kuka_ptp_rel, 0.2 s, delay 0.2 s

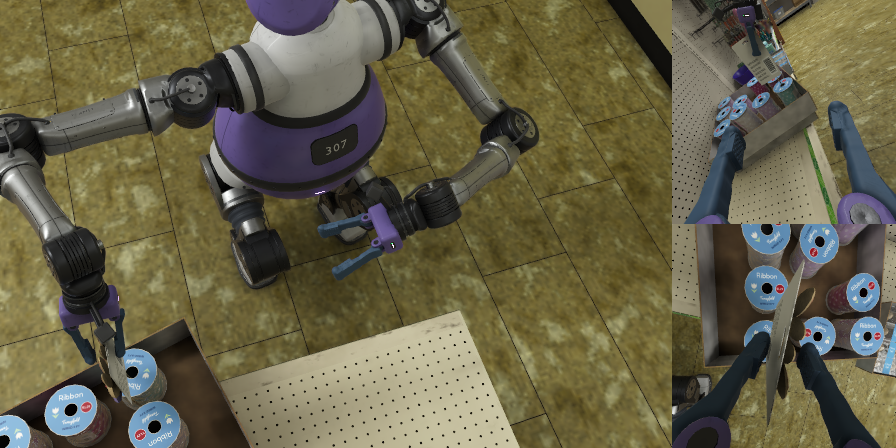R joints 66 98 -51 106 -95 85 20, 409 -586 352, 36 -15 -92, -21 -97 8, 31. L joints 66 13 -63 94 -74 47 -53, 432 -157 361, -16 -94 -28, -94 24 -25, 90. Torso joints 12. Camera 901 -455 1456, -41 26 -87, 49 87 3

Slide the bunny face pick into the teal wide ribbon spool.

R: GRIP(49.2)
